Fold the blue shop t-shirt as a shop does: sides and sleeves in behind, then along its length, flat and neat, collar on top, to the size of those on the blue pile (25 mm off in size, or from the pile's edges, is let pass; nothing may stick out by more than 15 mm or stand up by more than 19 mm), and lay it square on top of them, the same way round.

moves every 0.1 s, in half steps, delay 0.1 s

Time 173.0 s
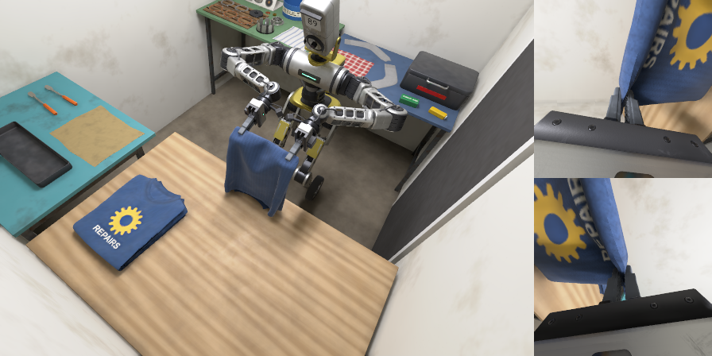C553 R492686437448534422481406471008e476672537 L535686409447535422520594529008e635670455

R500468518503500497500e498474515 L500468518503500497500
R501470520503500497500 L501472520
R501472520 L501470520503500497500e496474509
R501472520503500497500 L499472521
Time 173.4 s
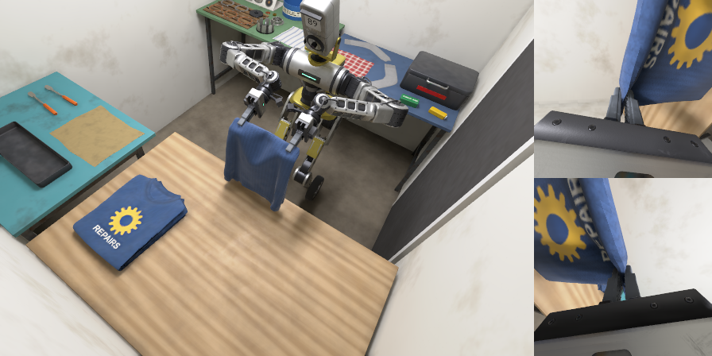C553 R492680441449537422480407469008e475669539 L535680412448537423521593531008e635668456

R500470523 L501470520
R501470520503500497500 L501472520503500497500
R501474522 L501474522
R505482530 L505482530
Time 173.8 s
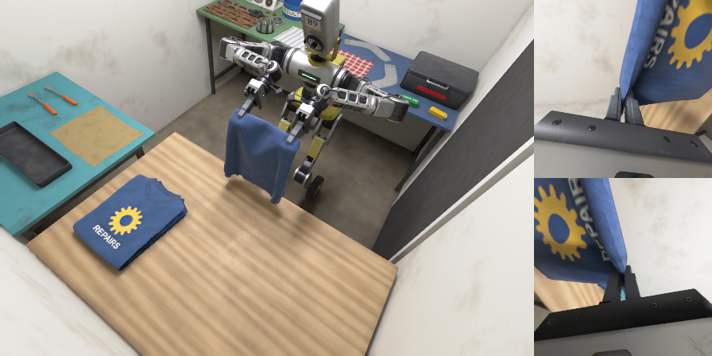C553 R492674445450540423478408467008e475666542 L535674417449540424523592533008e634663458

R512492538502502500500 L512492538502500500500
R514496540 L515496542
R512496540 L515496542
R513496542 L512496540
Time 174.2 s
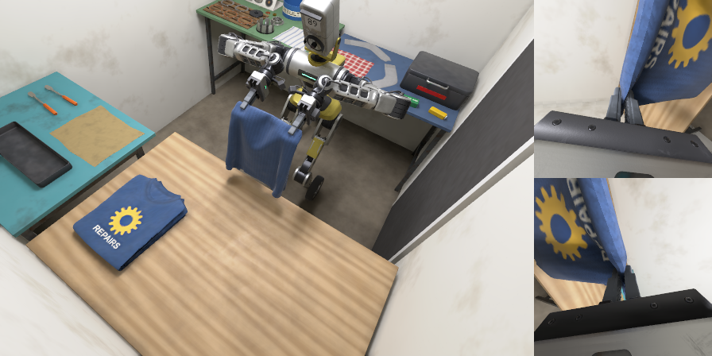C553 R494671454449541424478409466008e472663547 L537671426449541425523591534008e636661459

R515498542 L512496540
R515498542502500500500 L515498542502498500500
R513498542 L515498542e504484509
R513496542e493488522 L513496542501500498500e504482509
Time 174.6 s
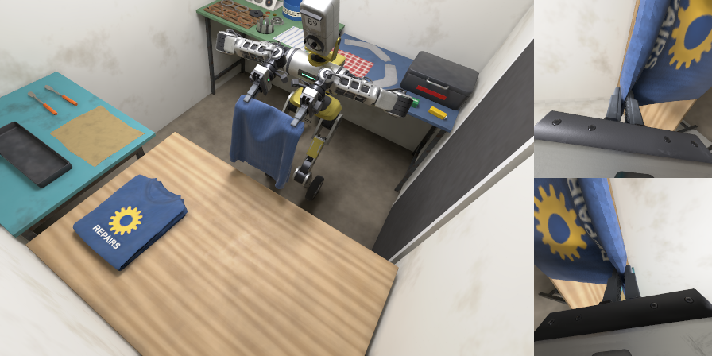C553 R496671462449541424477409466008e470663550 L539671433449541424523591534008e637659460

R514496540 L513496542e504486507
R512496540501500498500 L515496542e504488507
R514498540 L514498540
R512498540 L512498538
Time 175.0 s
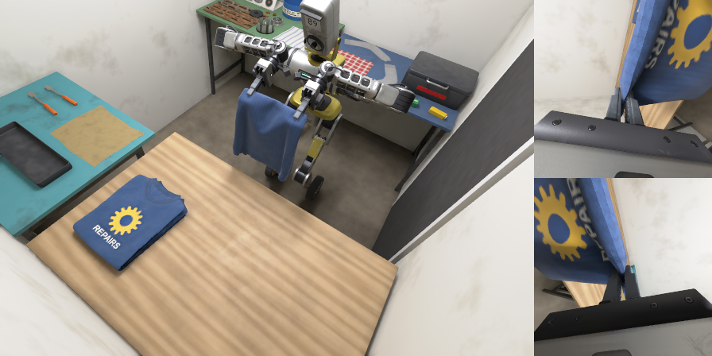C553 R499670473450542424477409465008e469661555 L542670444449542425524591535008e637656462

R513500536 L513500536
R513500536 L513500536
R513500536 L513500536
R513500536 L513500536
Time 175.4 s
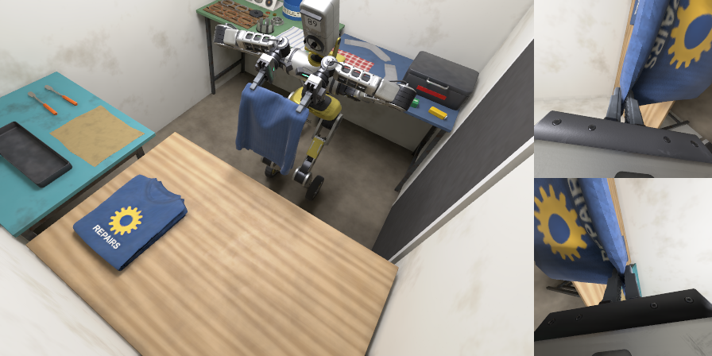C553 R502670480450542424477409465008e468660557 L544670451450542425524591535008e637654463

R513500534 L513500536
R513500534e503478522 L513502536
R513500536e505468530 L513500534
R513498536e506474525 L513498536
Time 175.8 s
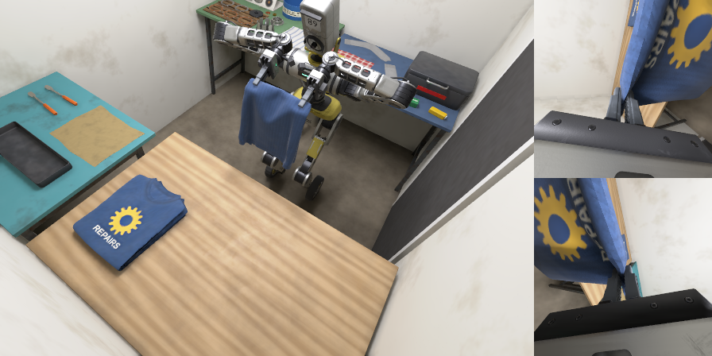C553 R504670487450542424477409465008e468657561 L547670459450542425524591535008e637652464

R513500534e506480523 L513500534
R511502528e505480521 L509500529
R508500523e507482519 L507500521
R507500519 L506500517
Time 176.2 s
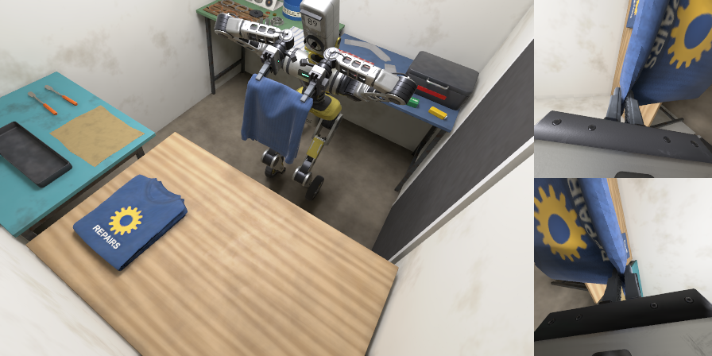C553 R507670495450542424477409465008e469651567 L550670467450542425524591535008e636648466

R506500517 L507500519
R506498517e505490511 L507500519
R506500517e506486515 L506500517
R505500511e505492511 L505500511
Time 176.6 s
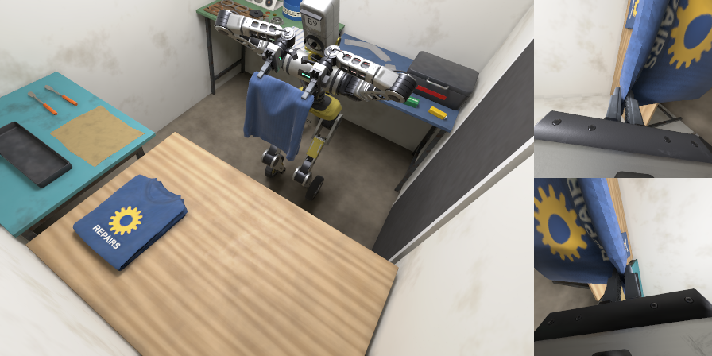C553 R508670499450542424477409465008e469649570 L551670471450542425524591535008e635646467

hold
hold
hold
hold
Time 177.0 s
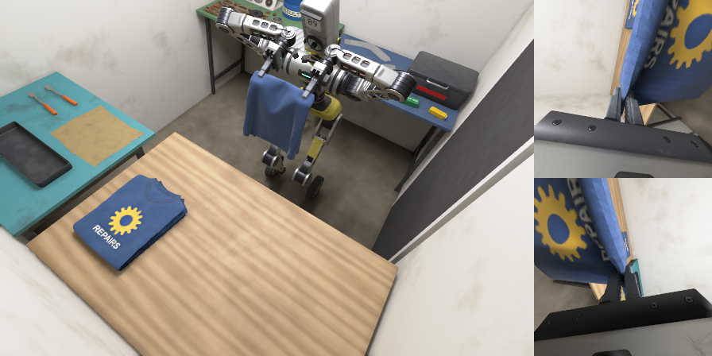C553 R508670500450542424477409465008e470649571 L551670472450542425524591535008e635646468

hold
hold
hold
hold
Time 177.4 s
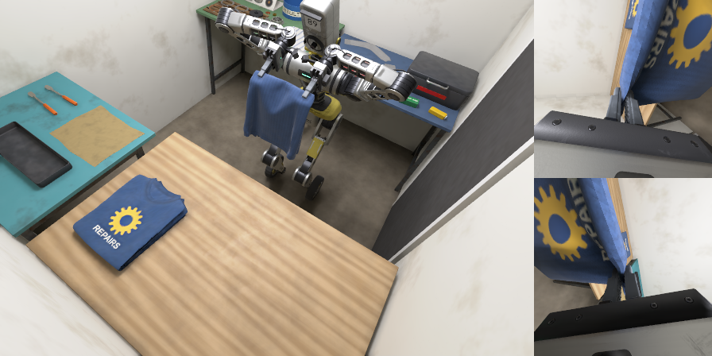C553 R508670500450542424477409465008e470649571 L551670472450542425524591535008e635646468

hold
hold
hold
hold
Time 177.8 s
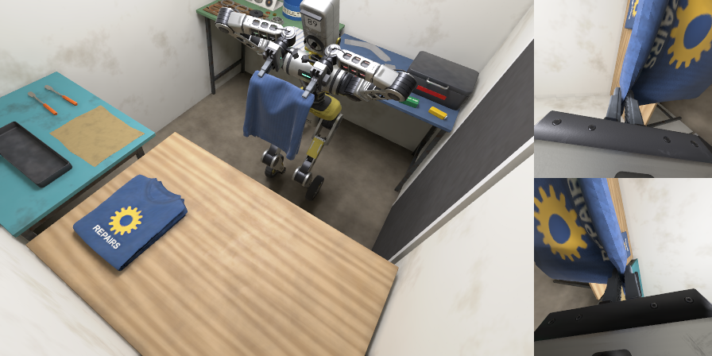C553 R508670500450542424477409465008e470649571 L551670472450542425524591535008e635646468

hold
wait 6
B501500497
B505500490
B510500479
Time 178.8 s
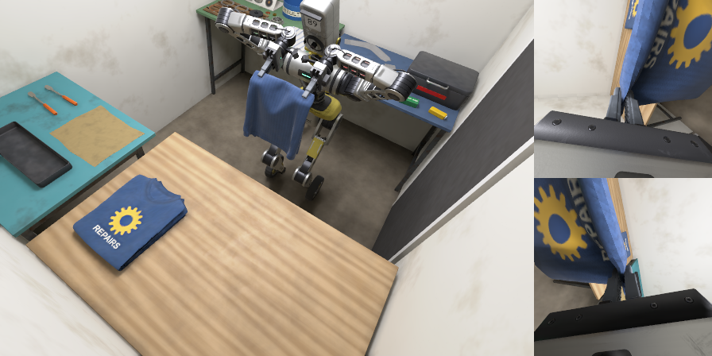C553 R508670500450542425477409465008e470649571 L551670472449542425524591535008e635646467

L498502499 B515500468
R498502500 B519499458
L498500500 B523499450
B526498442
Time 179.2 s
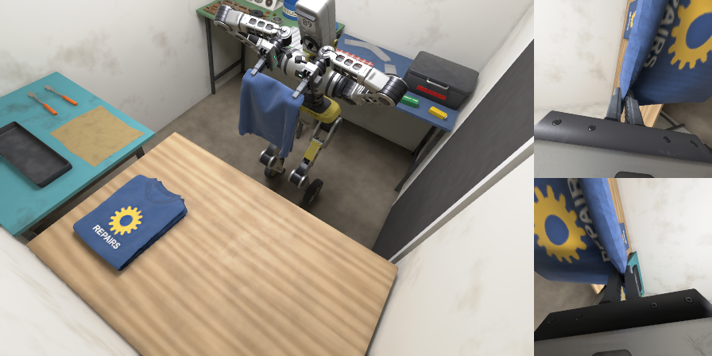C553 R499670503443542429474409467008e467649576 L539670470443542430527591533008e622646458

R498500500 L498500500 B529498435
L498500500 B532498429
L498500500 B534498425
B535498423
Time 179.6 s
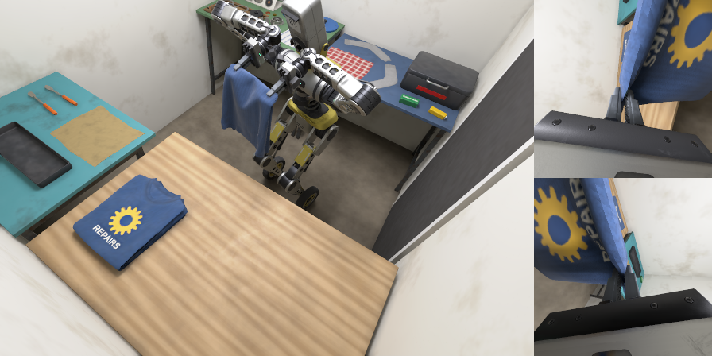C553 R480670510431542442468409473008e463649589 L513670471430542442533591527008e592646443

L500500500500502500500 B535497422
L500500502 B535497421
B535497423
B533498426
